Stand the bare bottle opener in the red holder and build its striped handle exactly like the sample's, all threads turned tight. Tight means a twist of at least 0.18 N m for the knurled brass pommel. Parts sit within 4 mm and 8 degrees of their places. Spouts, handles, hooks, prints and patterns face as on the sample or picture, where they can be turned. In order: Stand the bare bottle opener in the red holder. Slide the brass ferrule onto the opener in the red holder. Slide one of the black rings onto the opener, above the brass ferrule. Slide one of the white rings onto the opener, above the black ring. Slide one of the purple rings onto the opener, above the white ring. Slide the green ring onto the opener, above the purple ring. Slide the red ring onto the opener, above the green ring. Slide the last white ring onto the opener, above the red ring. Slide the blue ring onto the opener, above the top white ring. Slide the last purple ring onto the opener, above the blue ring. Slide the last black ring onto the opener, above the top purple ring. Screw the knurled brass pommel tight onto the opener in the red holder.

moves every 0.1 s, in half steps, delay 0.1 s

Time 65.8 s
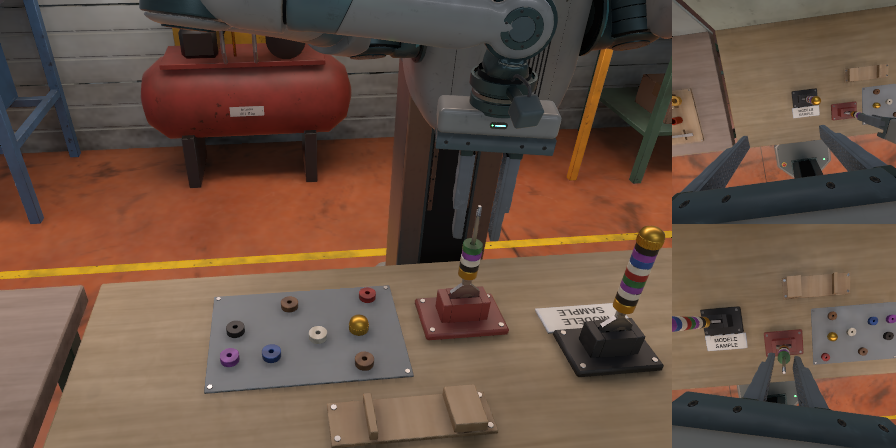C536 R547605395500600500401500513034e464533410 L617562393500600500401500487128e687516435

R495376507e501442527
R470442513e476482525
R444522519500500500500e447526523
R422584523e425558522
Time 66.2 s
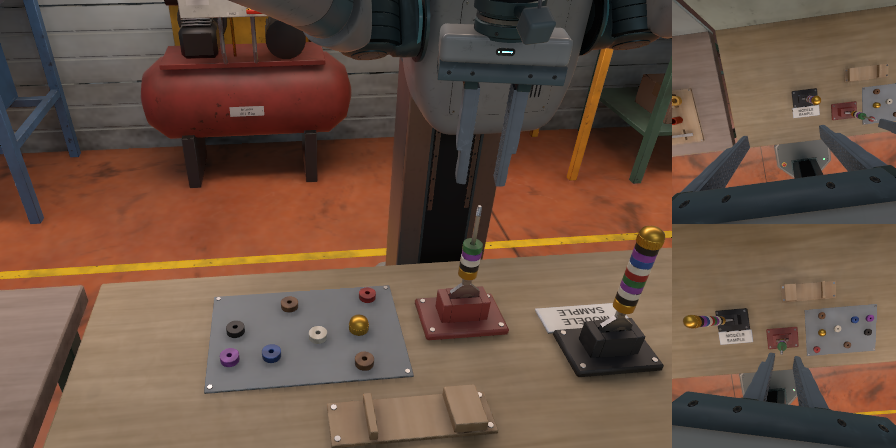C536 R544589396500600500401500513034e463524415 L617562393500600500401500487128e687516435

R417606525e422570525
R418612528e423576528
R422610529e425576533
R423610528e430574537
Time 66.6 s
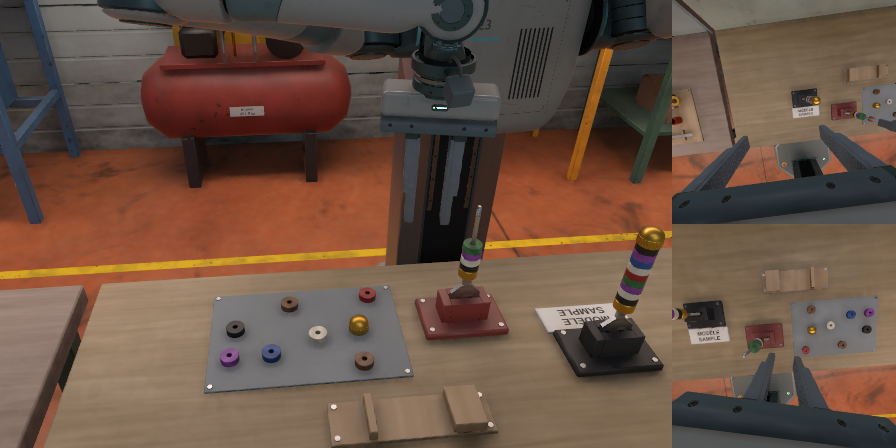C536 R530607400500600500401500513034e449535420 L617562393500600500401500487128e687516435

R425610527e432572541
R435614524e444574534
R448614519e458570526
R468596513e477552512
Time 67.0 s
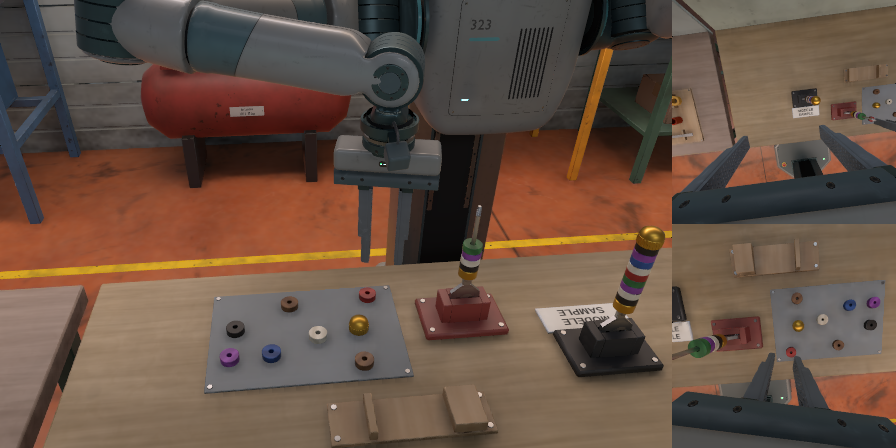C536 R517627405500600500401500513034e437548427 L617562393500600500401500487128e687516435

R484570506
R496536505
hold
R501502503
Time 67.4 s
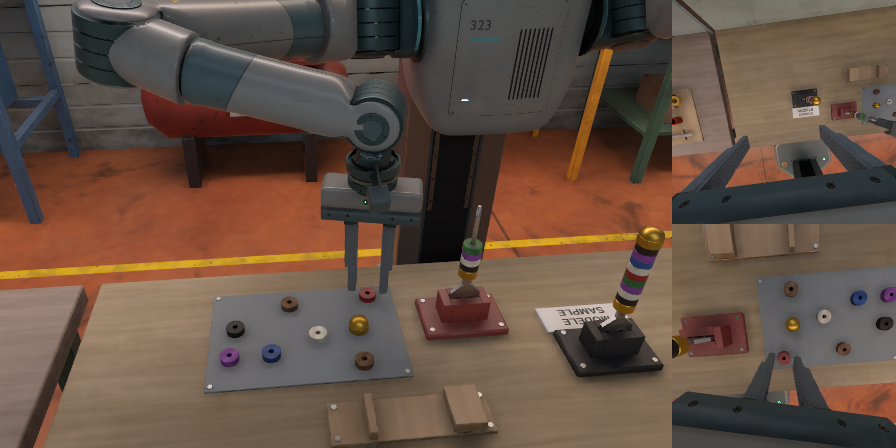C536 R514639406500600500401500513034e434555428 L617562393500600500401500487128e687516435

hold
hold
R502510501
R502522501
R502524501
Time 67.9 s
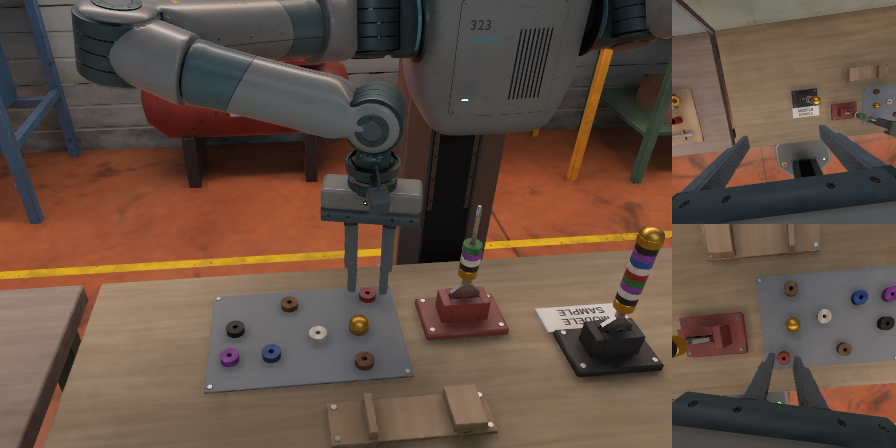C536 R514640406500600500401500513034e434556428 L617562393500600500401500487128e687516435

R501516503
R501506503
hold
hold
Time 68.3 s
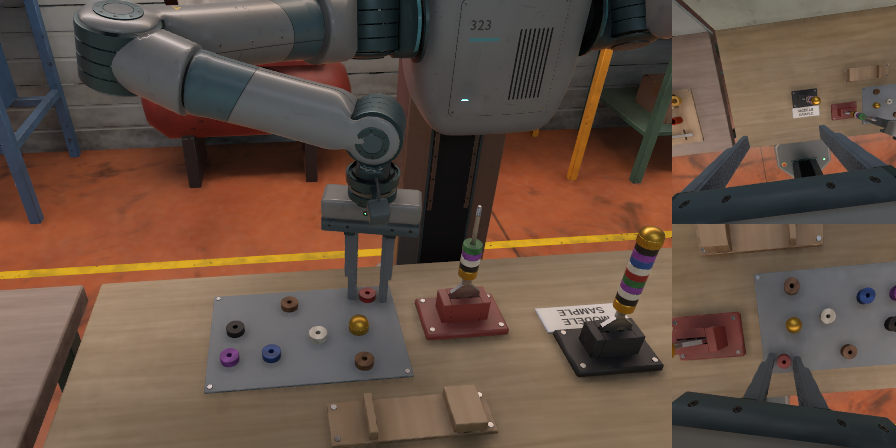C536 R514644406500600500401500513034e434558427 L617562393500600500401500487128e687516435

R502498501500500500487
hold
hold
hold
R501500503500500500496
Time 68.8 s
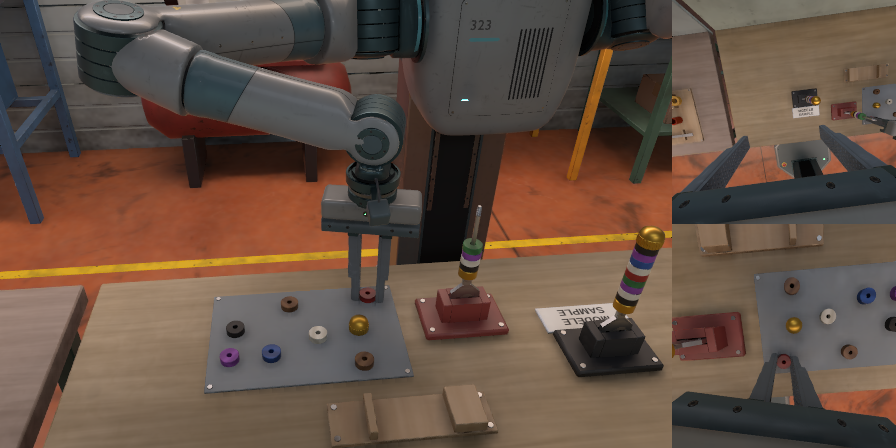C536 R514644405500600500401500513024e434558427 L617562393500600500401500487128e687516435

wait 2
R502482501
R506462501
R519430497
R534404493e525446482
R547388488e538436473
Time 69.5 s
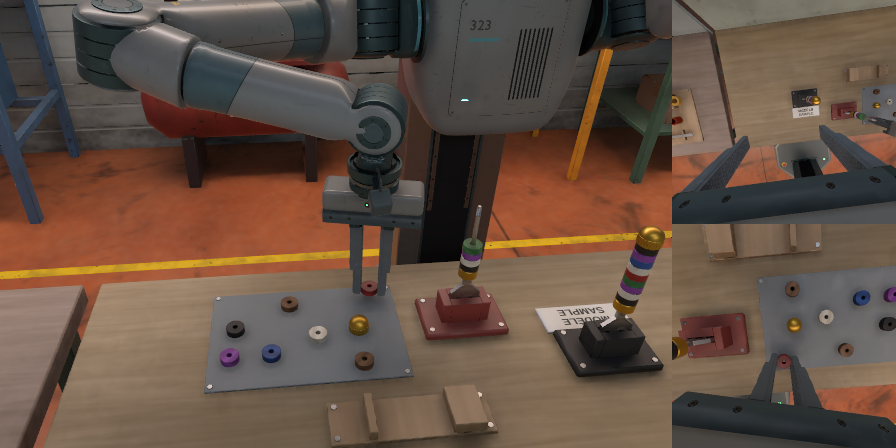C536 R515638405500600500401500513024e435555427 L617562393500600500401500487128e687516435

R557382483e549430467
R562382483e551432468
R562380483e556428472
R562380483e559428475
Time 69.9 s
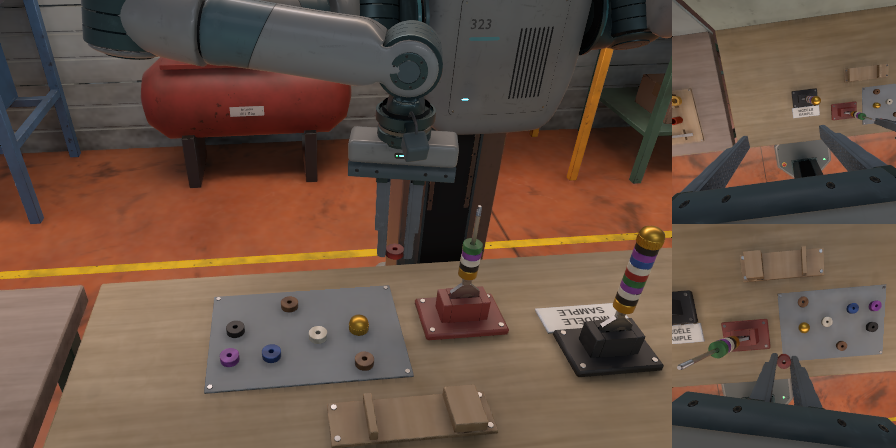C536 R524618402500600500401500513024e442544423 L617562393500600500401500487128e687516435

R564384484e562428477
R574402480
R585426476
R579460478
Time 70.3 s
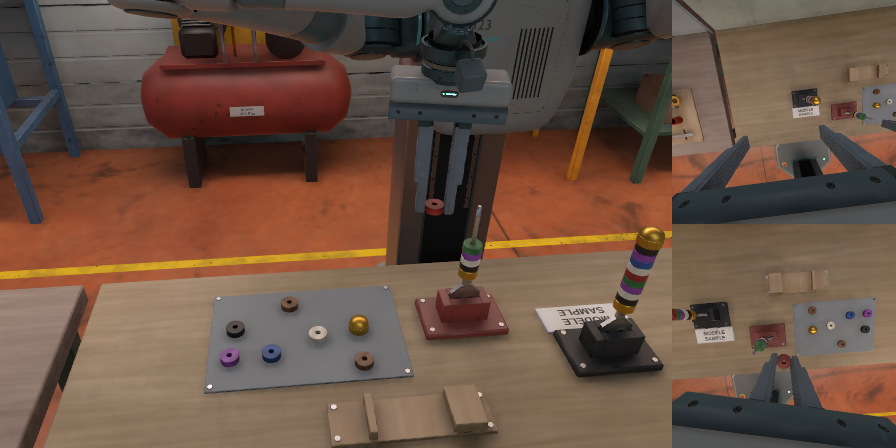C536 R535598399500600500401500513024e453531418 L617562393500600500401500487128e687516435

R562486483
R534500491
hold
hold
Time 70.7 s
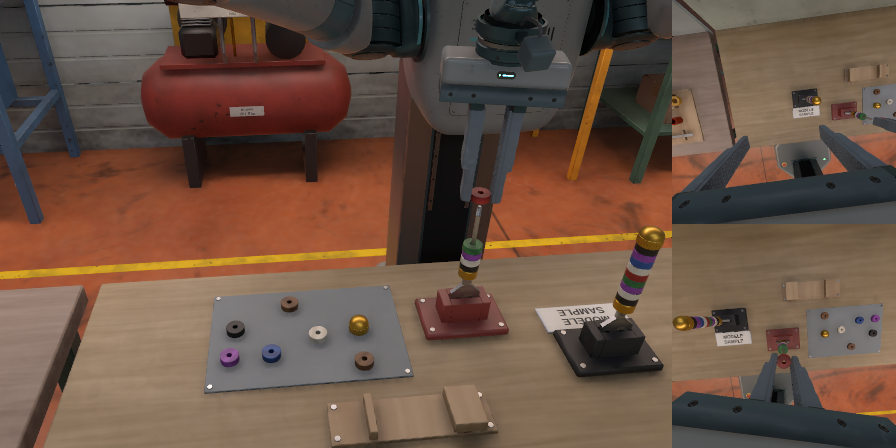C536 R547594395500600500401499513024e464527413 L617562393500600500401500487128e687516435

hold
hold
R501506503
R501514503
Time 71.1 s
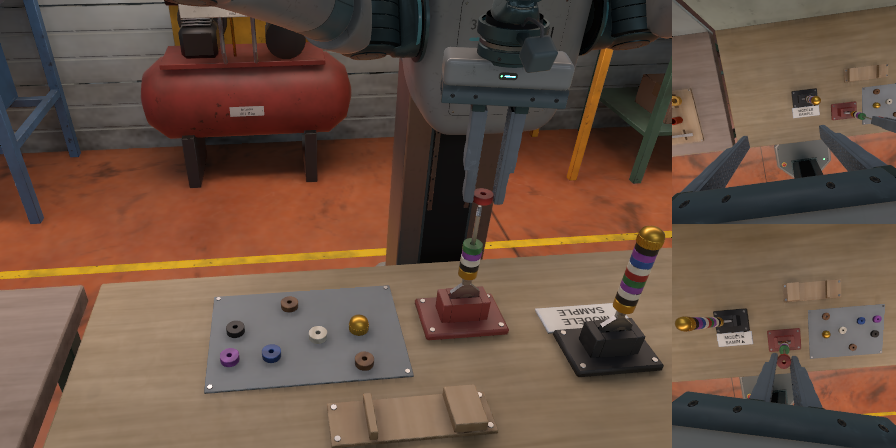C536 R547594395500600500401500513024e464527412 L617562393500600500401500487128e687516435

R500518504
R498516504
R499510502
hold
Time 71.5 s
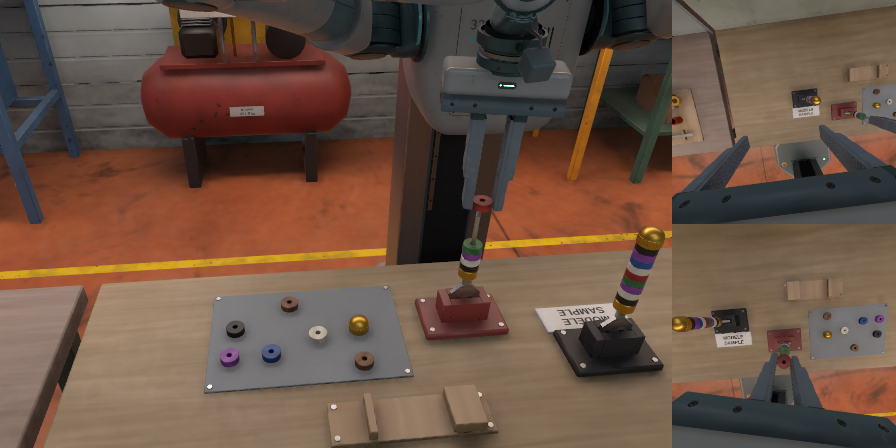C536 R547596395500600500401500513024e464528412 L617562393500600500401500487128e687516435

R499506502
hold
hold
R499498502
R499490502e501492503
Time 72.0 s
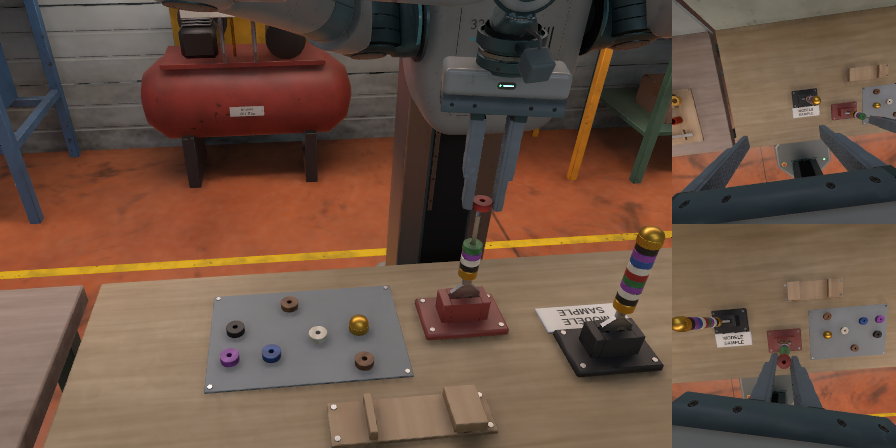C536 R547597395500600500401500513024e464528412 L617562393500600500401500487128e687516435

hold
R498496504
R500506504
R499512502
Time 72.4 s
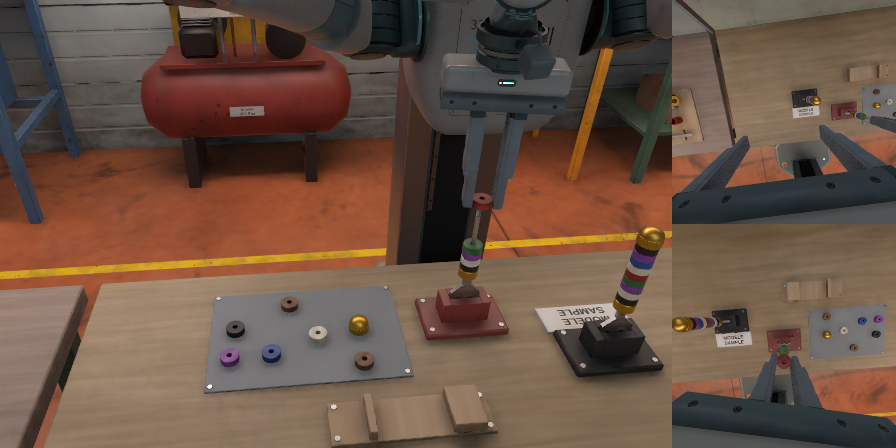C536 R547596395500600500401500513024e464527412 L617562393500600500401500487128e687516435

hold
hold
R501498503
hold
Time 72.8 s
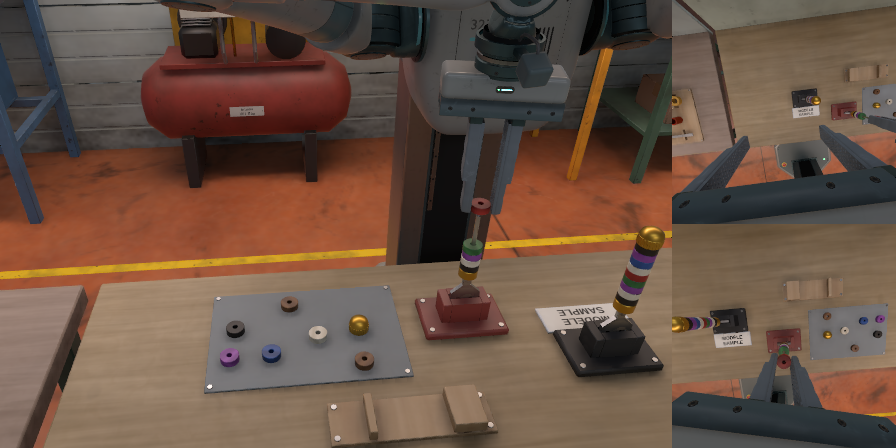C536 R547598395500600500401500513024e464528412 L617562393500600500401500487128e687516435

R501498503
R501500503
R501510503
R501524503
R499548502
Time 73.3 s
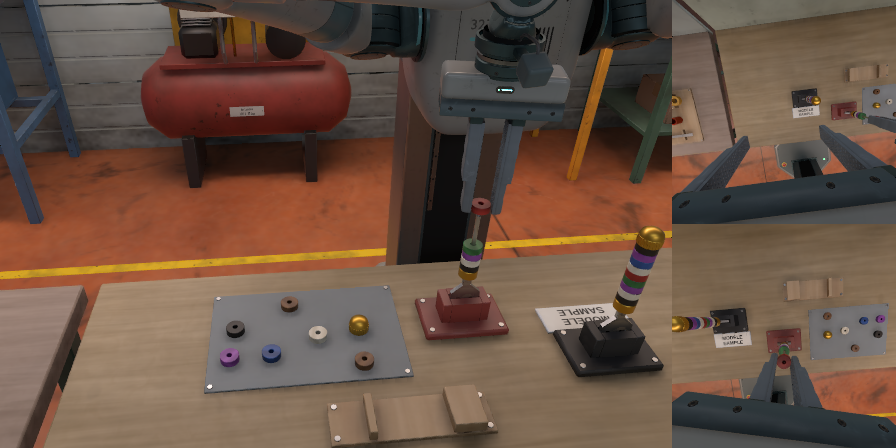C536 R547598395500600500401500513024e464528412 L617562393500600500401500487128e687516435

R499564502
R498566504e499532487
R499560502500500500510
R499528502
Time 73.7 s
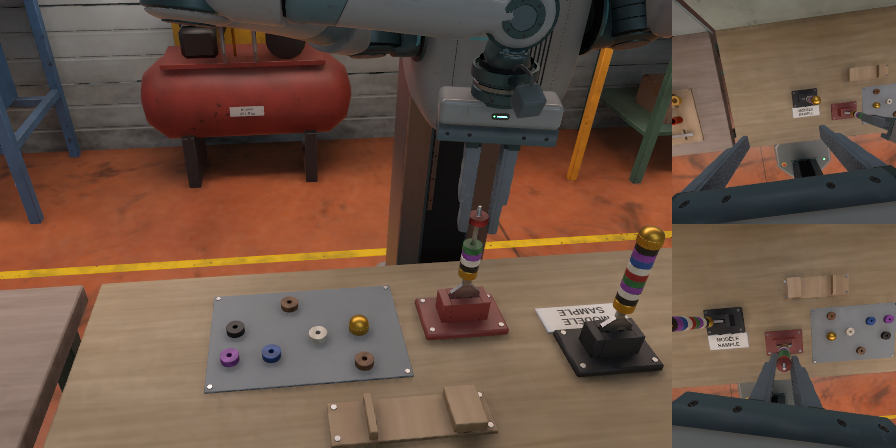C536 R547607395500600500401500513024e464533410 L617562393500600500401500487128e687516435

R501508503
hold
hold
hold
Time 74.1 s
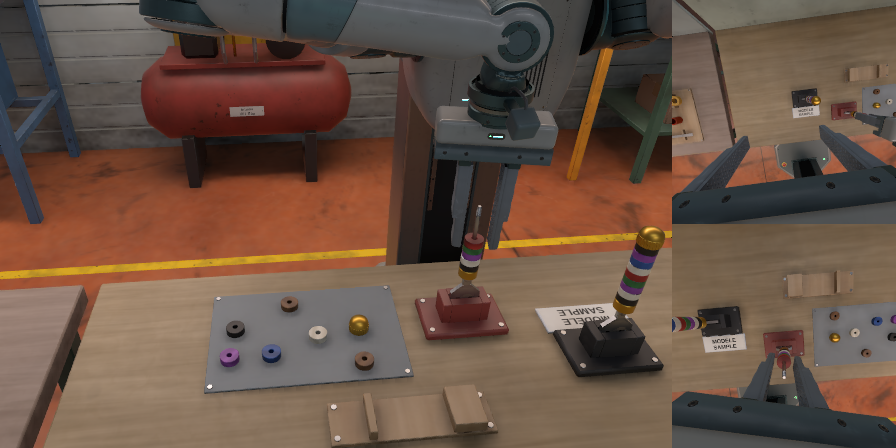C536 R547611395500600500401500513034e464535409 L617562393500600500401500487128e687516435

R499484502
R501464503
R501432503
R499406502
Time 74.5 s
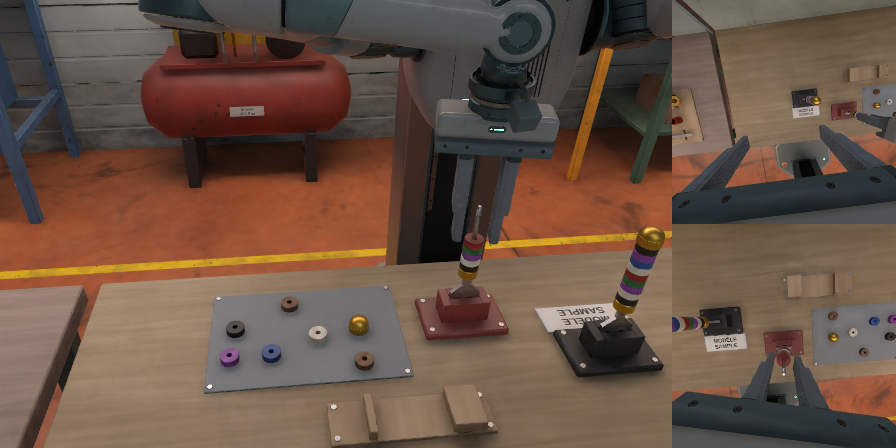C536 R547608395500600500401500513034e463534410 L617562393500600500401500487128e687516435

R489400500e494456524
R475416498e484464528
R451472492
R427530488
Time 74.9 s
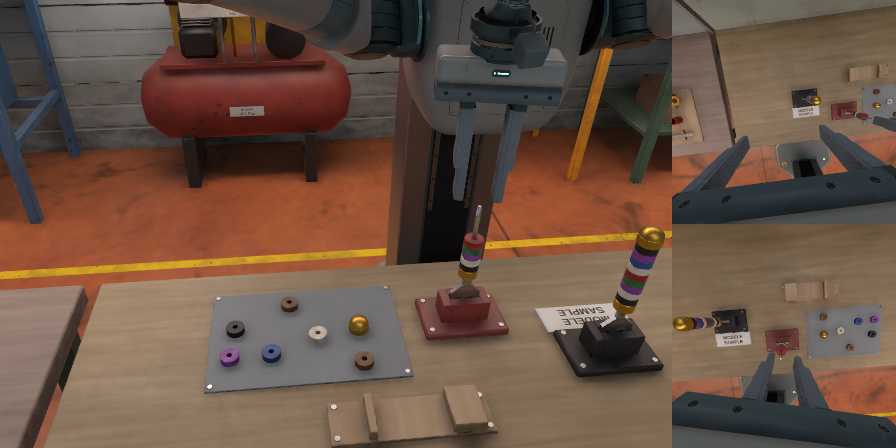C536 R544592395500600500401500513034e462527414 L617562393500600500401500487128e687516435

R411570483
R407584484
R409584484e429564533
R410584485e432562536
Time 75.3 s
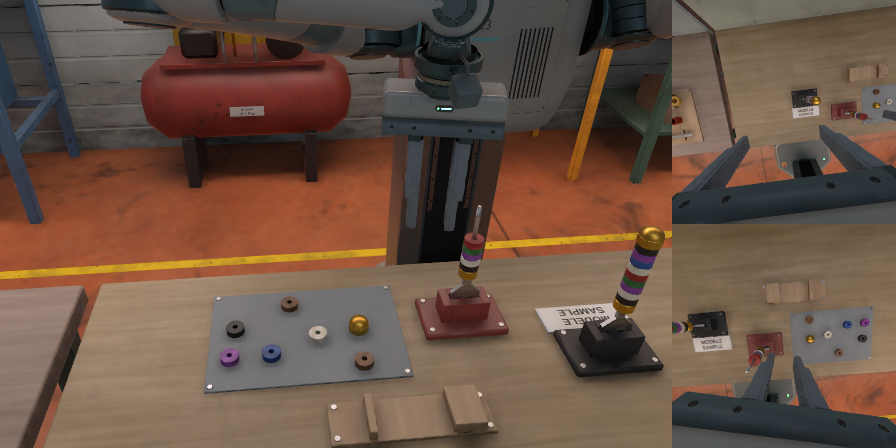C536 R529603392500600500401500513034e450535418 L617562393500600500401500487128e687516435

R410584485e438558538
R409584484e441560540
R409584484e444556543
R409584484
